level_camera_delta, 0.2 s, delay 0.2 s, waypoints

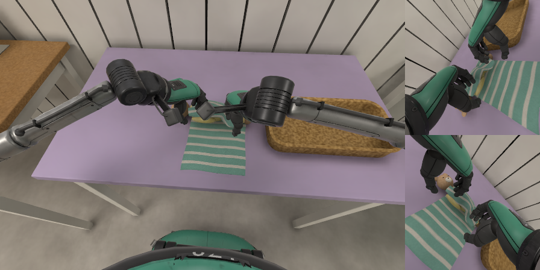R 78 413 302, 1 100 0, -13 0 99, 40, tips 15 19 125, 21 74 125, 4 75 125, -13 75 121, -27 77 110. L -33 408 331, 9 99 8, -73 12 -67, 40, tips 15 -19 124, 21 -75 126, 4 -74 125, -12 -75 121, -28 -77 109. Base. Camera 499, -1 84 54, 100 1 0

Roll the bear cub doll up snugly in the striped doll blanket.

R502508557500518500501t500500500i500500500m500500500l500500500 L512499577504510496501t500500500i500499500m500500499l500500500 B501500500
